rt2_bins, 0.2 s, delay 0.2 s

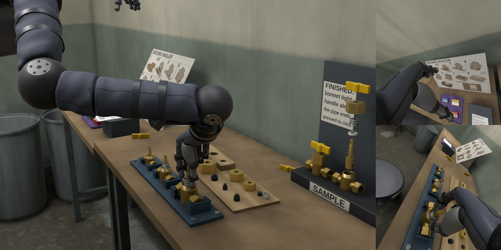R 83 -603 75, 3 4 -100, 69 72 5, 34, tips 15 22 125, 24 71 126, 6 71 125, -10 40 65, -22 40 58. L 580 -94 427, 0 0 -100, -100 0 0, 96, tips 15 12 123, 21 -106 124, 4 -106 125, -13 -107 122, -28 -104 102. Base. Camera -624 -1000 448, 83 47 -30, 48 -88 -3

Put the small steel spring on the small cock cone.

0 129 128 145 128 128 128 165 128 128 128 128 128 128 128 128 128 128 128 128 129 127 129 128 128 128 128 128 128 0 128 128 128 128 128 128 128 128 128 128 128 128 128 128 128 128 128 128
